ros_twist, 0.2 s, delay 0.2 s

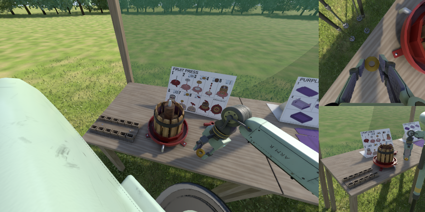R 515 27 840, -22 13 -97, 48 88 0, 37. Base. Camera 220 51 1352, 56 45 -69, 62 -78 0

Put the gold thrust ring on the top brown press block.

twist: {linear: {x: 0.016, y: 0.122, z: 0.187}, angular: {x: 0.00, y: 0.00, z: 0.00}}
gripper: {position: 0.032}
cmd_vel: {linear: {x: 0.000, y: 0.000}, angular: {z: 0.00}}
